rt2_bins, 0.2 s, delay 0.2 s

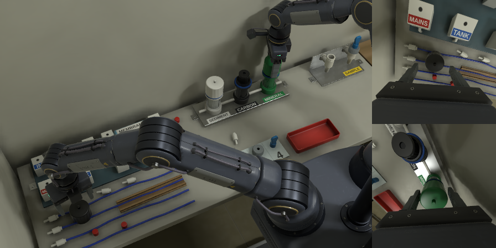R 552 -81 128, 0 0 -100, 93 -36 0, 70. L 355 677 84, 0 0 -100, 18 -98 0, 80. Base. Camera -337 638 1281, 55 -24 -80, -41 -91 0

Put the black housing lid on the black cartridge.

0 128 128 128 128 129 59 137 128 128 128 128 128 128 69 128 128 128
